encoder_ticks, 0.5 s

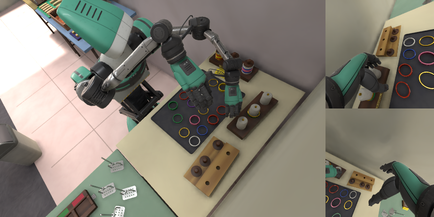R joints 133 6 -76 52 -106 102 -128, 586 -18 472, 0 0 -100, 99 -17 0, 96, tips 15 -12 123, 21 106 124, 4 106 125, -13 107 122, -28 104 102. L joints 93 48 -79 83 96 -61 -19, 618 168 134, 0 0 -100, -63 77 0, 69, tips 15 -5 124, 21 -89 126, 4 -89 125, -12 -89 121, -28 -91 109. Torso joints 203. Base. Camera 816 -288 985, -46 26 -85, 73 66 -20
3562,2115,1182,2637,846,3212,589,96,15,-12,123,21,106,124,4,106,125,-13,107,122,-28,104,102,3112,2591,1154,2989,3140,1358,1832,69,15,-5,124,21,-89,126,4,-89,125,-12,-89,121,-28,-91,109,203,0,0,2048

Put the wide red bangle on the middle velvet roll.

3560,2116,1181,2639,846,3212,590,96,15,-12,123,21,106,124,4,106,125,-13,107,122,-28,104,102,3032,2599,1112,3090,3112,1447,1811,70,15,-5,124,21,-89,126,4,-89,125,-12,-89,121,-27,-90,108,204,0,0,2048
